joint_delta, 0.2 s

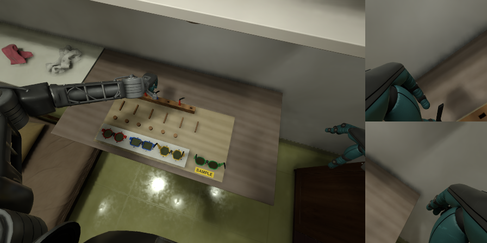R joints 72 98 -77 128 -113 54 -142, 449 -409 341, 0 0 -100, 100 0 0, 96, tips 15 -12 123, 21 106 124, 4 106 125, -13 107 122. L joints 71 57 -100 99 29 -46 75, 590 286 149, 9 3 -100, -100 -2 -9, 9, tips 15 -29 124, 15 -64 125, 6 -44 74, -10 -40 66. Torso joints 463. Base. Head 17 69. Camera 213 17 821, 35 11 -93, 30 -96 0

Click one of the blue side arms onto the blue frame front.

Rt500500500 L472486502475464520519501t500500500i500500500m500500500r500500500
